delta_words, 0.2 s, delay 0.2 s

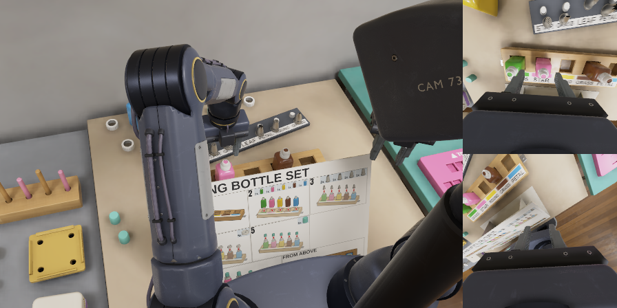R 336 629 515, 0 100 0, 97 0 -23, 38. L 19 810 654, 0 100 0, 96 0 27, 62. Base. Camera 951, 4 78 63, 100 -5 0

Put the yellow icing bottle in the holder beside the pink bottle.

R left 1 away 1 L left 85 up 11 away 44 cw 6 B500500500
